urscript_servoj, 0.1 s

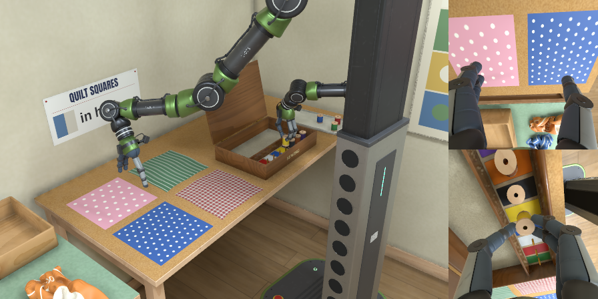R joints -29 -22 106 -26 -54 -136, 349 -113 99, -3 0 -100, -100 9 3, 22, tips 0 -19 145, 12 21 147, -12 20 146. L joints 41 33 51 -27 -114 -45, 443 594 167, 0 0 -100, -100 0 0, 126, tips 0 75 145, 12 -74 147, -12 -74 147. Torso joints 839. Base. Camera -760 1213 965, 66 -58 -48, -67 -74 -4
servoj([-0.5051, -0.3775, 1.8423, -0.4453, -0.9358, -2.3770]) # right
rq_move(211) # right
set_thumb([0.000, -0.019, 0.145]) # right
set_index([0.012, 0.021, 0.147]) # right
set_middle([-0.012, 0.020, 0.146]) # right
servoj([0.7116, 0.5678, 0.8987, -0.4764, -1.9876, -0.7900]) # left
rq_move(0) # left
set_thumb([0.000, 0.075, 0.145]) # left
set_index([0.012, -0.074, 0.147]) # left
set_middle([-0.012, -0.074, 0.147]) # left
set_torso([0.839])
set_base([0.000, 0.000, 0.0000])

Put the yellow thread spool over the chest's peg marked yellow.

servoj([-0.5004, -0.3761, 1.8316, -0.4429, -0.9274, -2.3789]) # right
rq_move(241) # right
set_thumb([0.000, -0.009, 0.141]) # right
set_index([0.012, 0.011, 0.144]) # right
set_middle([-0.012, 0.013, 0.143]) # right
servoj([0.7117, 0.5672, 0.8997, -0.4766, -1.9880, -0.7904]) # left
